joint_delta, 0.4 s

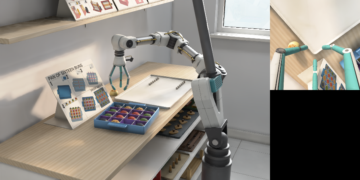R joints 131 28 -99 95 113 -92 -46, 651 -71 79, 0 1 -100, -38 93 1, 56, tips 0 -34 200, 30 17 199, -30 18 200. Torso joints 170. Base. Camera -423 1849 821, 43 -84 -33, -89 -45 0

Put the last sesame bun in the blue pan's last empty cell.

R470480483339467477362501t500500500i500501501m500500500 T498 B500500500
